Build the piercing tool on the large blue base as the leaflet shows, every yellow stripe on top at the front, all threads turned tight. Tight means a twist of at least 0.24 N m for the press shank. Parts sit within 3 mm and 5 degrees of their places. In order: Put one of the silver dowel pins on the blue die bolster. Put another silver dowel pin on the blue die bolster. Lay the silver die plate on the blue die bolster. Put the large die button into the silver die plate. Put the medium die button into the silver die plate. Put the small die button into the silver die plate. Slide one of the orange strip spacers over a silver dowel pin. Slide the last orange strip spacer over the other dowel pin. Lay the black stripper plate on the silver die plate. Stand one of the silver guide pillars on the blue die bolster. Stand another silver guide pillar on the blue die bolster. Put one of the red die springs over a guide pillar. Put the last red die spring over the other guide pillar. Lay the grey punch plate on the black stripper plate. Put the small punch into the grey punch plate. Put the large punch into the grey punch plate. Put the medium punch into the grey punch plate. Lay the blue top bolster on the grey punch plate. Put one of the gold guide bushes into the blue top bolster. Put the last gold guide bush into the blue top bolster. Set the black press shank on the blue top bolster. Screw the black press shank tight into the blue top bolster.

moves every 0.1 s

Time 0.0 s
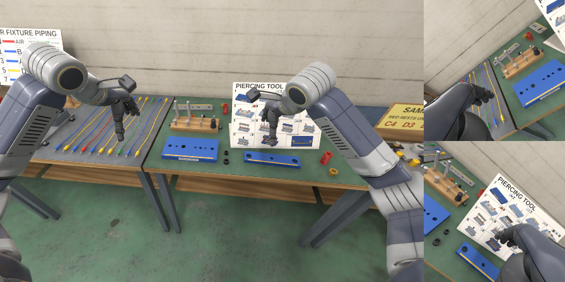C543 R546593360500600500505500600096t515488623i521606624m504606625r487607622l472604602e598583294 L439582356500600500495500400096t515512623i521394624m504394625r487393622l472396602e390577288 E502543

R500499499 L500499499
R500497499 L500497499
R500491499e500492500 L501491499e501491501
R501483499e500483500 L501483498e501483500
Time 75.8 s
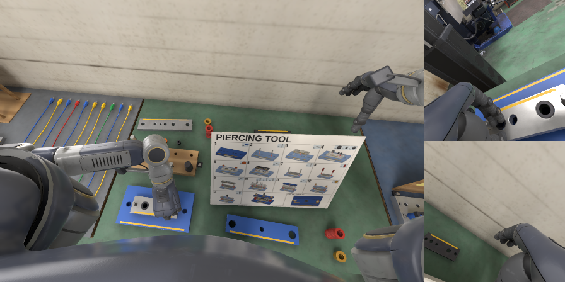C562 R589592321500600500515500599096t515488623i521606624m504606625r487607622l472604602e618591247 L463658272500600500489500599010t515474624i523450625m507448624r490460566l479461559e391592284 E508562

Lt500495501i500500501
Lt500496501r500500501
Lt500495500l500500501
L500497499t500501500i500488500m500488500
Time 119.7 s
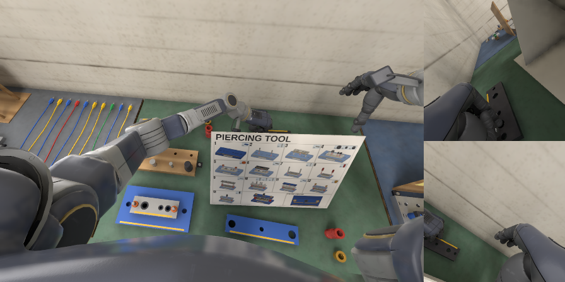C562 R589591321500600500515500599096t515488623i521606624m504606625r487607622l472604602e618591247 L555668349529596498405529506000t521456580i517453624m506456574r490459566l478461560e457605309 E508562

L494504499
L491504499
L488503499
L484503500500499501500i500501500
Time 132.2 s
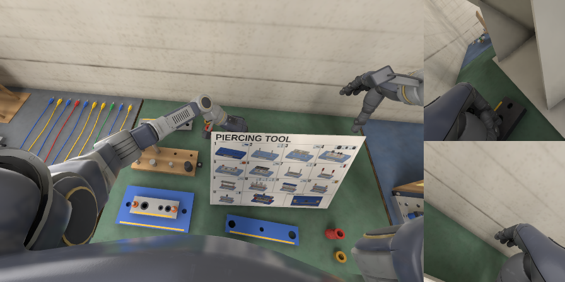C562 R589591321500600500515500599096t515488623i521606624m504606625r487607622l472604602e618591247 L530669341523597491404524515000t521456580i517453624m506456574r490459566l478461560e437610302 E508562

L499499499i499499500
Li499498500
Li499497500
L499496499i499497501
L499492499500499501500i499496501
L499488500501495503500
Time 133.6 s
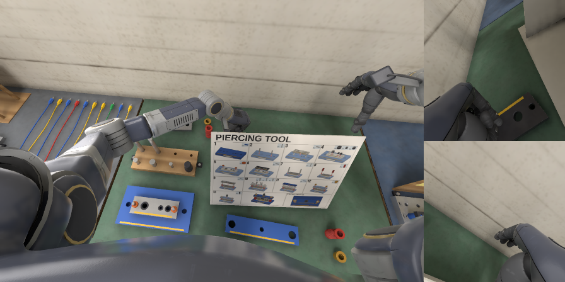C562 R589591321500600500515500599096t515488623i521606624m504606625r487607622l472604602e618591246 L528664348500600499404500473000t521456580i518452625m506456574r490459566l478461560e433604308 E508562

L499499500500499500500
L499499499
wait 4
L499500499
hold
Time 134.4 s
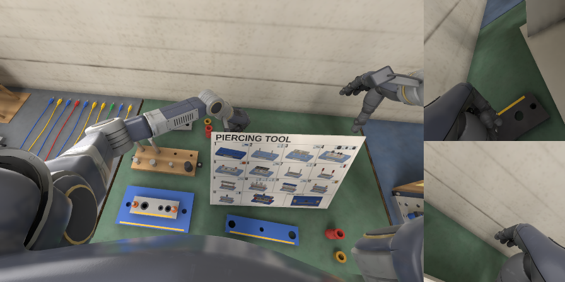C562 R589591321500600500515500599096t515488623i521606624m504606625r487607622l472604602e618591246 L528664348500600499404500473000t521456580i518452625m506456574r490459566l478461560e433604308 E508562

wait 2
Lt500500502i499497501m500500501
Lt499502518i499483504m500499512
Lt497519538i501462504m499490532
Lt496542540i505455500m499461546l501500500
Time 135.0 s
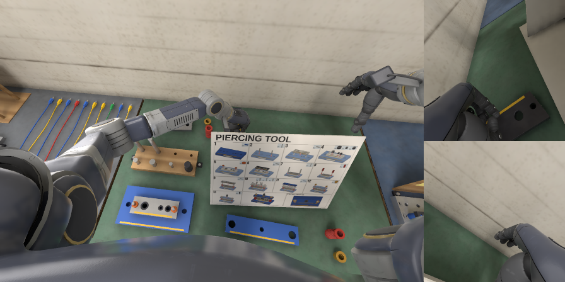C562 R589591321500600500515500599096t515488623i521606624m504606625r487607622l472604602e618591246 L528664348500600499404500473010t519464609i517426629m505453598r490459566l478461560e433604308 E508562

Lt496552524i505465497m501441536
Lt498536507i505479496m501456518
Lt499518499i503485496m501475502
Lt499507498m500489500
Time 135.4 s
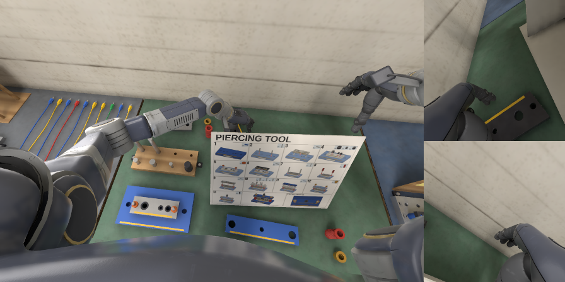C562 R589591321500600500515500599096t515488623i521606624m504606625r487607622l472604602e618591246 L528664348500600499404500473096t515510624i523399626m506400625r490459566l478461560e433604308 E508562

hold
hold
Lt500501500
L499503499t500491502i501505501m500505500
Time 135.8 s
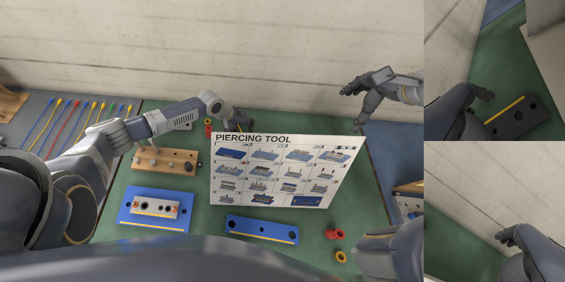C562 R589591321500600500515500599096t515488623i521606624m504606625r487607622l472604602e618591246 L528664348500600499404500473096t515512623i523396625m506394626r490459566l478461560e433604308 E508562

L499509499501500500500i501505501
L499512499t500492501i500503500
L499512499t500496500m500505500
L499509499t500497500i500496498
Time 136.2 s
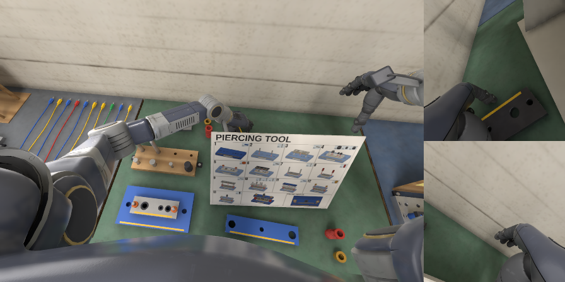C562 R589591321500600500515500599096t515488623i521606624m504606625r487607622l472604602e618591246 L528669348500600500404500473084t515502625i523405627m506401625r490459566l478461560e434606307 E508562

Lt500497500i501494498m500505500
Lt500497500i501491498m500505500
Lt500497500
Lt500497500m500505500
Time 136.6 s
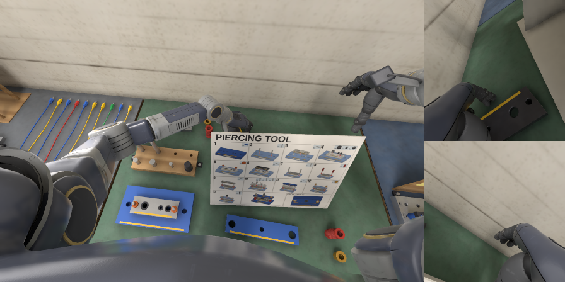C562 R589591321500600500515500599096t515488623i521606624m504606625r487607622l472604602e618591246 L528669348500600500404500473082t515498625i524399626m506404625r490459566l478461560e434606306 E508562

Lt500497500m500505500
Lt500497499m500505500
Lm500505500
Lt500496500m500505501
Lt500495500m500505500
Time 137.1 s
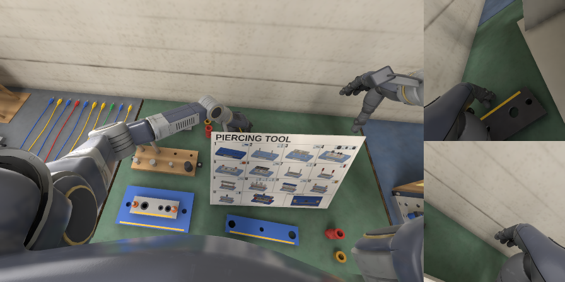C562 R589591321500600500515500599096t515488623i521606624m504606625r487607622l472604602e618591246 L528669348500600500404500473076t515494624i524398626m506409625r490459566l478461560e434606306 E508562

Lt500494500m500505500
Lm500505500
Lt500496500m500505500
Lt500496500
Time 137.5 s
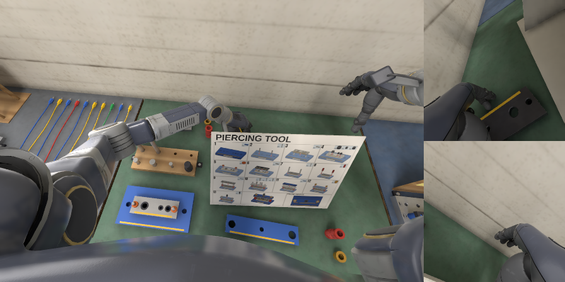C562 R589591321500600500515500599096t515488623i521606624m504606625r487607622l472604602e618591246 L528669348500600500404500473069t515489624i524398626m506413625r490459566l478461560e434606306 E508562

Lm500505500
Lt500497500m501505500
Lt500497500
Lt500501500m500505500
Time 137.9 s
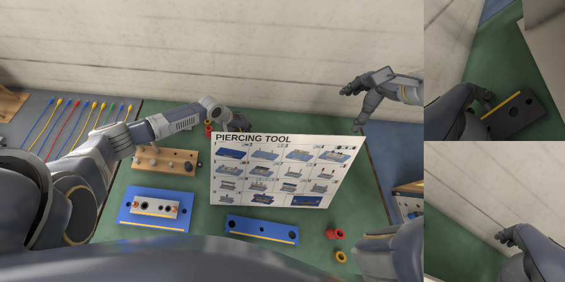C562 R589591321500600500515500599096t515488623i521606624m504606625r487607622l472604602e618591246 L528669348500600500404500473065t515488624i524398625m506419625r490459566l478461560e434606306 E508562

Lm500505500
Lt501490499i499504501r500500499l500500499
Lt501477496i499510502m500509498r500500497l501500497
Lt502468493i499514503m499514497
Lm499516496r500500497l501499497
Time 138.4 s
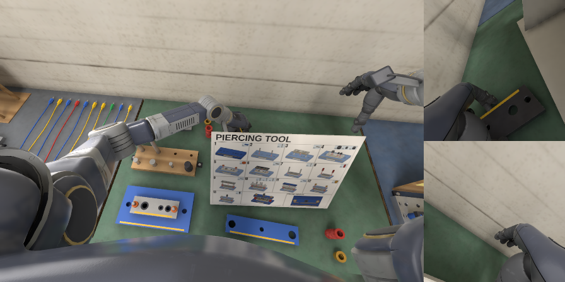C562 R589591321500600500515500599096t515488623i521606624m504606625r487607622l472604602e618591247 L528669348500600500404500473054t516482624i523409628m506417625r490460563l479461557e435606306 E508562

Lt501471493m499521495r500500497l501499497
Li500504500m500524494
Lr500500497l500500498
Ll500500498
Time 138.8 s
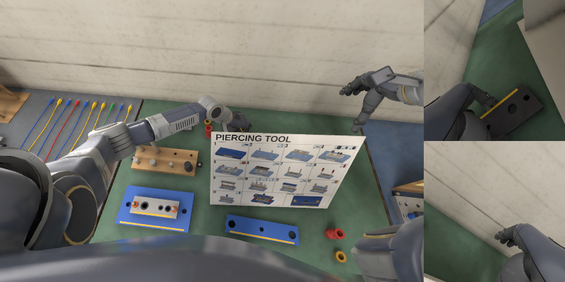C562 R589591321500600500515500599096t515488623i521606624m504606625r487607622l472604602e618591246 L528669348501600500404501473052t517481624i523412629m505417625r490460560l479460554e434606306 E508562

Li501500500r500499497l500500498
hold
Lt499473493i501500499r500499498l500499498
hold
hold
Lt498473493r499499499l500499499
L499499499
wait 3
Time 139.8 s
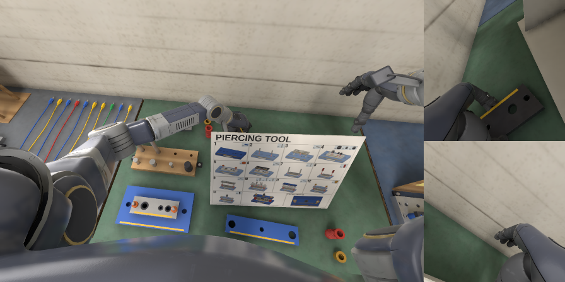C562 R589591321500600500515500599096t515488623i521606624m504606625r487607622l472604602e618591246 L528669348500600500404500472052t516481624i523413629m506417625r490458556l478458551e434606306 E508562

Lt499486498i500499500m500513498
Lt501500500m500501500
Lt500501500i500498500m500499500
Lt500502500m500498500
Lt500503500m500497500
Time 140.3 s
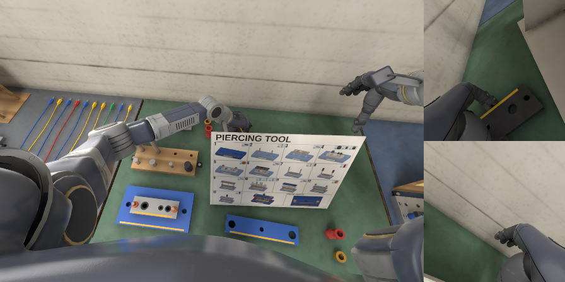C562 R589591321500600500515500599096t515488623i521606624m504606625r487607622l472604602e618591246 L528669348500600500404500473056t516484624i523411629m505414626r490458556l478458551e434606306 E508562

Lt500503500m500497500
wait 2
Li500499500
hold
L500500500500498500500
L501500500500495500500e501498502
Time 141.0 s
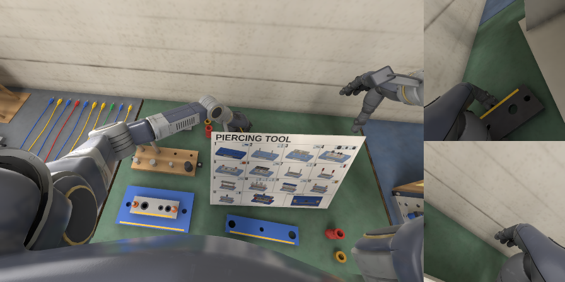C562 R589591321500600500515500599096t515488623i521606624m504606625r487607622l472604602e618591246 L528669348500600500404500470060t516486624i523411629m505412626r490458556l478458551e435606306 E508562

L502499500500495500500
hold
L501499500
hold
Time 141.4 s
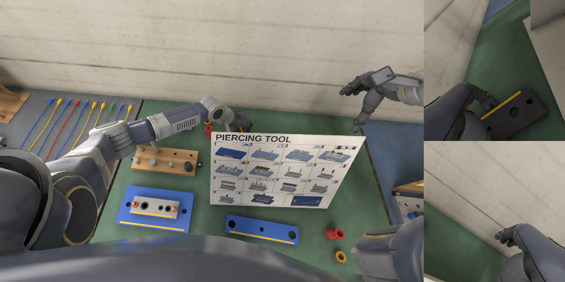C562 R589591321500600500515500599096t515488623i521606624m504606625r487607622l472604602e618591246 L529669348500600500405500467061t516487624i523411629m505412626r490458556l478458551e435606307 E508562

hold
hold
L500497499t499514500i501490498m500494500r500500503l501502502
L500494499t498518500i501484496r500501504l501503503
L500493499t499514499r500502507l501502504
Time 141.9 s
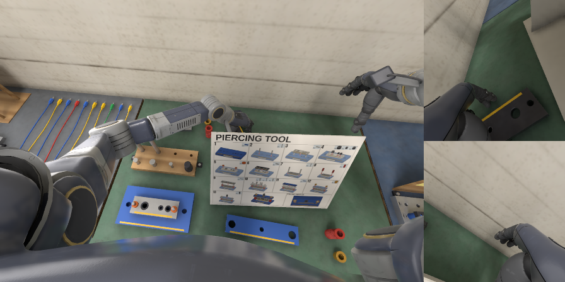C562 R589591321500600500515500599096t515488623i521606624m504606625r487607622l472604602e618591246 L529667348500600500405500467084t515501625i524399626m506406626r490459559l479461553e435605307 E508562

L500493500t500504500m501499500
Lt500498500r500500504l500499504
Lr500500502
Lr500500502l500500503
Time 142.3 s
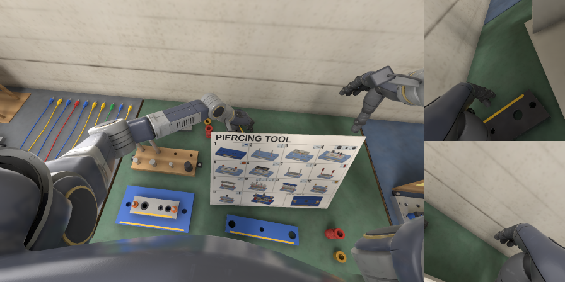C562 R589591321500600500515500599096t515488623i521606624m504606625r487607622l472604602e618591246 L529666349500600500405500467086t515501624i524395625m506406626r490460565l478460558e435605308 E508562

Li500502501
Li500504501r500500501
Ll501500501
Li500505500
Li500504500
Lt500496500m500504500
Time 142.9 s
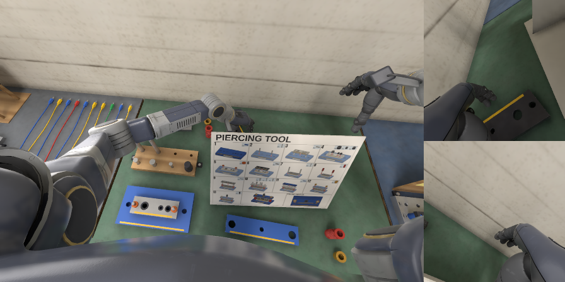C562 R589591321500600500515500599096t515488623i521606624m504606625r487607622l472604602e618591246 L529666348500600500405500467082t515501624i524402626m506406626r490460566l479461559e435605308 E508562

L499502498i500504500
L498505498t500496500i500504500m500505500
L498507498t500496500i500504500m500505500
L498506499t500496500i500504500m500505500
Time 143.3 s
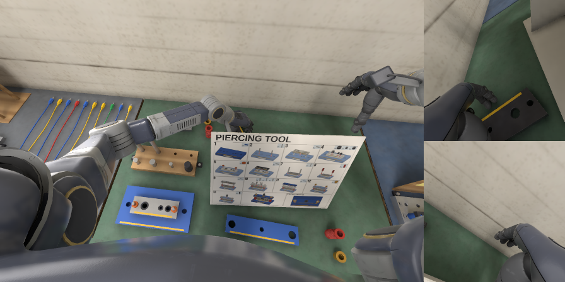C562 R589591321500600500515500599096t515488623i521606624m504606625r487607622l472604602e618591246 L529668348500600500406500467072t515496624i524407626m506412626r490460566l479461559e435606307 E508562

L499503499t500496500i500504500m500505500
Lt500496500i500504500m500505500
Lt500496500i500504500m500505500
Lt500496500i500504500m500505500
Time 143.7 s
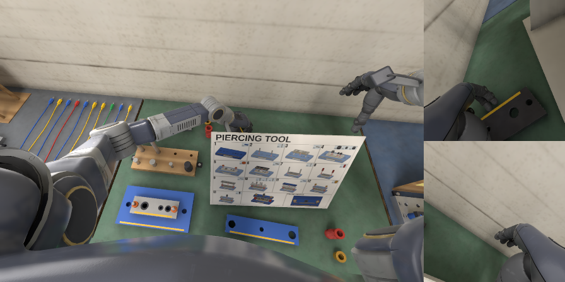C562 R589591321500600500515500599096t515488623i521606624m504606625r487607622l472604602e618591246 L529669348500600500405500467062t515491624i524412626m506417626r490460566l479461559e435606307 E508562

Lt500496500i500504500m500505500
Lt500496500i500504500m500505500
Lt500496500i500504500m500502500
Lt500501500i500504500m500500499
Li500505500
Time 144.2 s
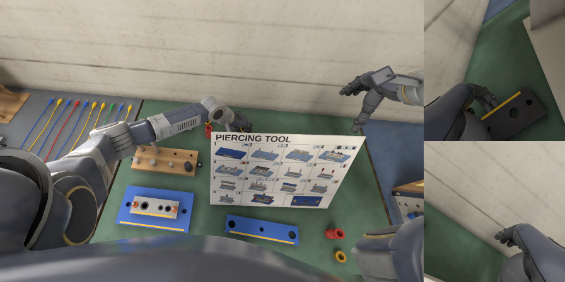C562 R589591321500600500515500599096t515488623i521606624m504606625r487607622l472604602e618591246 L529669348500600500405500467055t515488625i524418626m506419625r490460566l479461559e435606307 E508562

Li500505500
Li500500499
Lt501488499i499505499m500505499r500500499l500500499
Lt501476496i499511499m500511498r500500497l500500497
Lt502467493i499516498m499515497
Lt502470493m499515497r500500497
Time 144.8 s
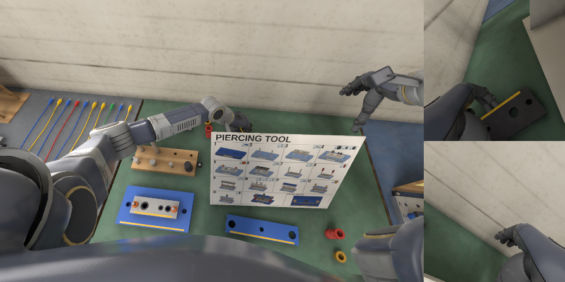C562 R589591321500600500515500599096t515488623i521606624m504606625r487607622l472604602e618591246 L529669348500600500405500467050t515485624i524420625m506420625r490460563l479461556e435606307 E508562

Lt502468492i499518497m499517496r500500497l501499498
Ll501499498
Lr500500497l501499498
Lr500499497l500500498
L499498500
L499496500r500499497l500500498
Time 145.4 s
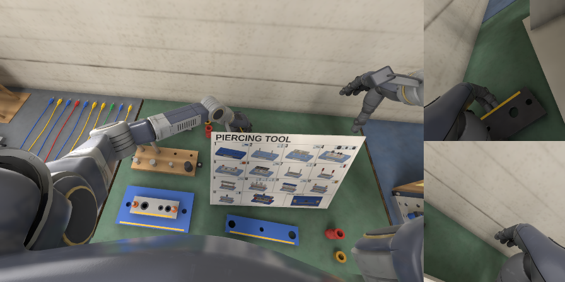C562 R589591321500600500515500599096t515488623i521606624m504606625r487607622l472604602e618591246 L529669348500600500405500467050t515485624i524420625m506420625r490459559l479460553e435606307 E508562

L499495500
L499494500
L500492499r500499499l500499499
L500490499
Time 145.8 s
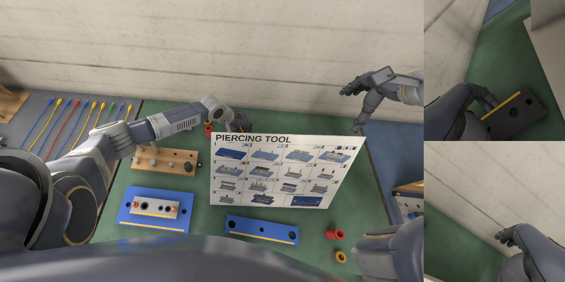C562 R589591321500600500515500599096t515488623i521606624m504606625r487607622l472604602e618591246 L529668348500600500405500467050t515485624i524420625m506420625r490458557l478459552e435606306 E508562

L500487500
L499482502
L499477504
L500473505e499488510
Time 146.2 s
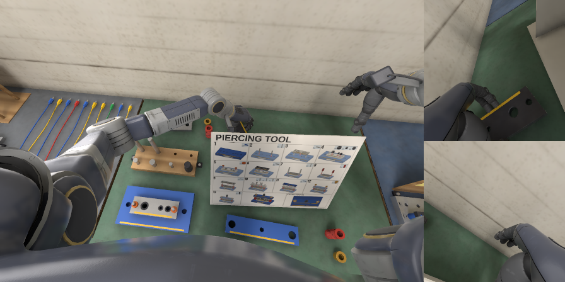C562 R589591321500600500515500599096t515488623i521606624m504606625r487607622l472604602e618591246 L529660350500600500406500467050t515485624i524421625m506420625r490458556l478459551e434604308 E508562

L501468507e499485512
L500463508e499484513
L497463508e497484511
L492466507e494486508
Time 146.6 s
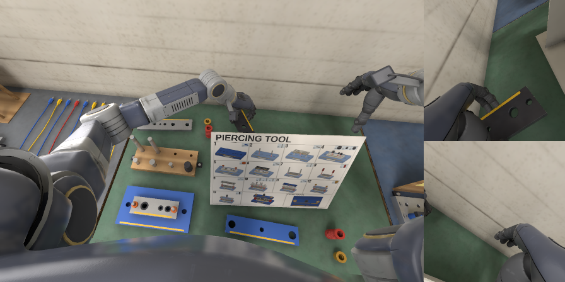C562 R588591321500600500515500599096t515488623i521606624m504606625r487607622l472604602e618591246 L529646354500600500405500467050t515485624i524421625m506420625r490458556l478459551e433597313 E508562

L484473505e489491503
L477481502500501499500e484495498
L469489499500503499500e478499492
L462495496500506500500e474502488
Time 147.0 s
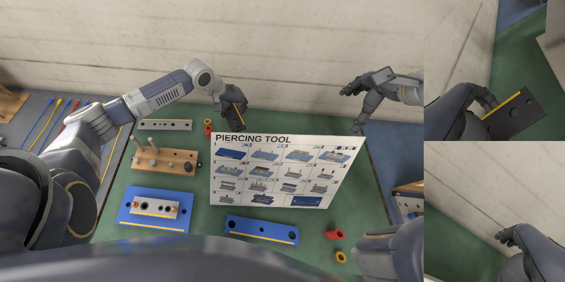C562 R589591321500600500515500599096t515488623i521606624m504606625r487607622l472604602e618591246 L518640355501600500404501470050t515485624i524421625m506420625r490458556l478459551e426595312 E508562

L458498488500511500500e472504484
L456499481500516500500e471504481
L458499474500522500500e474503481
L462499470499526500500e479501484
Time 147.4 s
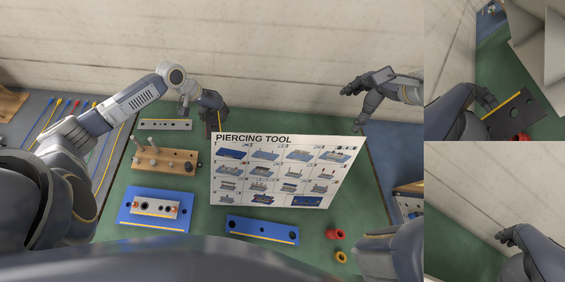C562 R589591321500600500515500599096t515488623i521606624m504606625r487607622l472604602e618591246 L500640346501600501400501497050t515486624i524421625m506420625r490458556l478459551e413597303 E508562

L467499467499528501500e484499487
L470500466499529501500e487498490
L473499465499529500500e488497491
L474499464499529500500e489497492
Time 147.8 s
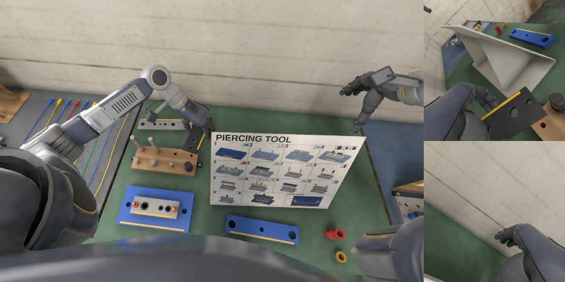C562 R589592321500600500515500599096t515488623i521606624m504606625r487607622l472604602e618591246 L486641332501600500408501539050t515485624i524421625m506420625r490458556l478459551e406597297 E508562

L475499463500529501500e490496493
L475500462500528501500e490496494
L477500461499528500500e490495494
L478500461499529501500e492495495
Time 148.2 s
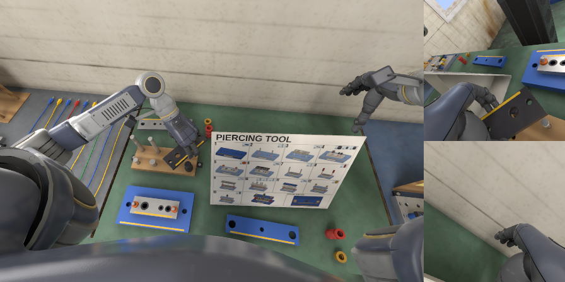C562 R589591321500600500515500599096t515488623i521606624m504606625r487607622l472604602e618591246 L476641316501600500433500574050t515485624i524421625m506420625r490458556l478459551e401596293 E508562

L478499461499529501500e493494496
L478499461499529501500e492494496
L478499461499529501500e491491498
L478500460499528501500e488481502
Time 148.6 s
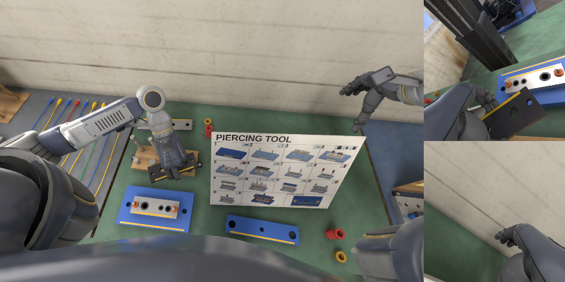C562 R589591321500600500515500599096t515488623i521606624m504606625r487607622l472604602e618591246 L466642300500600500471500596050t515485624i524421625m506420625r490458556l478459551e397593290 E508562

L477500459499527501500e487479501
L477500459499525500500e487478500
L478501460499520500500e487477499
L479503463500516501500e488483494
